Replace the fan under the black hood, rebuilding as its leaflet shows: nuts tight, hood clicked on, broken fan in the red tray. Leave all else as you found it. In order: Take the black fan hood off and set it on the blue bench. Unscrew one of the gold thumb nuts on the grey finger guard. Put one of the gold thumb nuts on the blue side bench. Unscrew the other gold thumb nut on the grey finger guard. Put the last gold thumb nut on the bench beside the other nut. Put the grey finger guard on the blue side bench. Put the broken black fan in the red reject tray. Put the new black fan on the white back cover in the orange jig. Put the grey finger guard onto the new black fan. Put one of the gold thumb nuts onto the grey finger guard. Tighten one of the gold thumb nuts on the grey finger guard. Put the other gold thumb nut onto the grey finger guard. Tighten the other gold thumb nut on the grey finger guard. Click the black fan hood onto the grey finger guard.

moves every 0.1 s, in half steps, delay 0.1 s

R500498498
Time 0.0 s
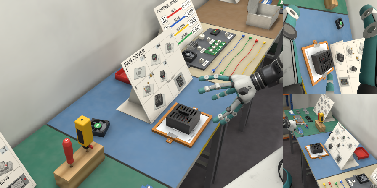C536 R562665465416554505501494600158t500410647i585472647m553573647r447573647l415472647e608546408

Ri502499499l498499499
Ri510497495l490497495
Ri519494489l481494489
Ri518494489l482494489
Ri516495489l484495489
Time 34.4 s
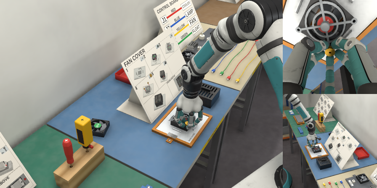C536 R547716493500600500564500423019t500483647i517494647m510514647r490515647l482494647e576575433

R502498498500412500500t500505497i493502496m496493495r504494496l507502496
R502498498500400500500t500508495i489503493m493490492r507491493l511504493
R500498498500398500500t500512494i484504491m490486491r510487491l515505491
R500496498500398500500t500512493i483504490m490486490r511486490l517506490
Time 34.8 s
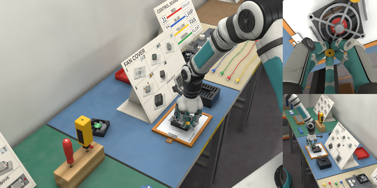C536 R547716493500600500598500481015t500484646i515496645m509512645r490512645l484495645e576575433

R502496498500398500500t500513493i482505489m489484489r512485489l518506489
R502496498500396500500t500513492i482504489l518505489
R502496498500396500500r512486489
R500496500500398500500m488485488
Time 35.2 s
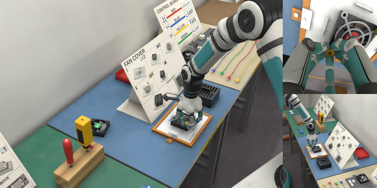C536 R547716493500600500583500556014t500485646i515496645m509512646r491512645l485496645e576575433

R500496498500398500500
R500496498500398500500
R502496498500398500500
R502496498500398500500
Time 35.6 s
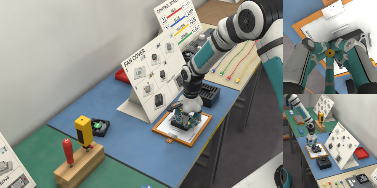C536 R547716493500600500519500598014t500485645i515496645m509512646r491512645l485496645e576575433

R502496498500396500500i481503489l517504490
R502496498500396500500
R502496498500398500500
R502496498500398500500
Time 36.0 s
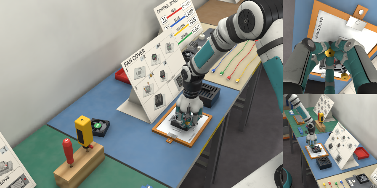C536 R547716493500600500451500587014t500485645i515496645m509512646r491512645l485496645e576575433

R502496498500398500500
R502496500500398500500
R502496500502398500500i481502489m488485488r513487489l518503489
R502496498502396500500
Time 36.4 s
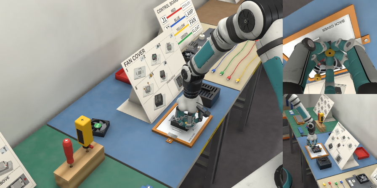C536 R547716493500600499404500528014t500485645i515496645m509512646r491512645l485496645e576575434

R500496498500396500500
R500496498500398500500
R502496498502398500500
R502496500502398500500
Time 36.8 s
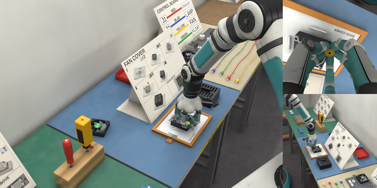C536 R547716493500600500413500451014t500485646i515495645m509512645r491512645l485496645e576575434

R502496500500398500500
R502496500500398500500
R500496498500398500500
R500496498502400500500
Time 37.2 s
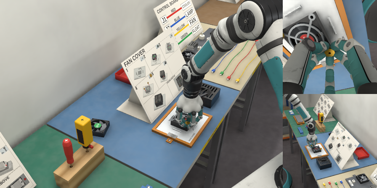C536 R547716493500600500482500402014t500485646i515495645m509512645r491512645l485496645e576575434

R502498498502432500500
R502498498500474500500
hold
hold
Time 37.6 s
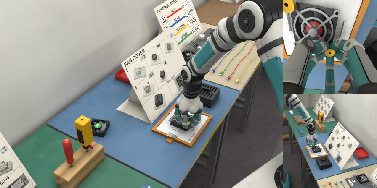C536 R547716493500600500523500403014t500485646i515495646m509512645r491512645l485496645e576575433

R502496500500502500500t500508496i488502494m492491494r508492494l511502494
R502494500500506500500t500501499i498500499m499498499r501499499l502500499
R500496498500510500500t500499500i501500500m500501500r500501500l499500500
R500496498500518500500
